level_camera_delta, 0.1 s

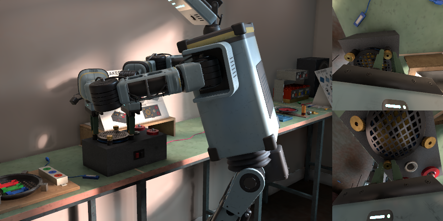R -145 422 1544, 1 100 -1, -40 1 92, 22. L -293 424 1550, 0 100 0, -42 0 91, 22. Base. Camera 576, 0 22 98, 100 0 0

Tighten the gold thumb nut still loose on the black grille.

R500500500500552499478 L500500500500552500478 B500500500
